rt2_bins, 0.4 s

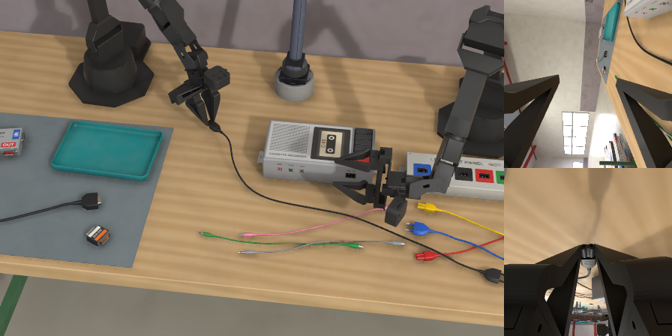R 220 -168 54, 25 31 -92, -80 60 -1, 15. L 423 162 137, 5 -100 -1, -3 1 -100, 66. Camera 1670 236 1368, -70 -14 -70, -20 98 0

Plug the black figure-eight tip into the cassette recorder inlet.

0 153 167 165 173 174 126 216 128 128 128 128 128 128 0
